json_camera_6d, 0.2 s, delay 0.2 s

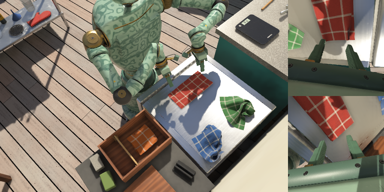R 145 -78 1257, 40 74 55, 16 53 -83, 50. L 323 -169 1280, 26 66 71, -22 -67 71, 51. Base. Camera 1177, -10 -48 -87
{"right": {"position": [0.145, -0.078, 1.257], "rotation": [0.903, -0.420, -0.090, 0.164, 0.530, -0.832], "gripper": 0.050}, "left": {"position": [0.323, -0.169, 1.280], "rotation": [-0.940, 0.341, 0.030, -0.221, -0.671, 0.708], "gripper": 0.051}, "base": [0.000, 0.000, 0.000]}

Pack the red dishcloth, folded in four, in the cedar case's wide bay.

{"right": {"position": [0.150, -0.088, 1.255], "rotation": [0.923, -0.267, -0.279, -0.045, 0.643, -0.765], "gripper": 0.057}, "left": {"position": [0.334, -0.154, 1.259], "rotation": [-0.977, 0.142, 0.156, -0.016, -0.787, 0.616], "gripper": 0.057}, "base": [0.000, 0.000, 0.000]}
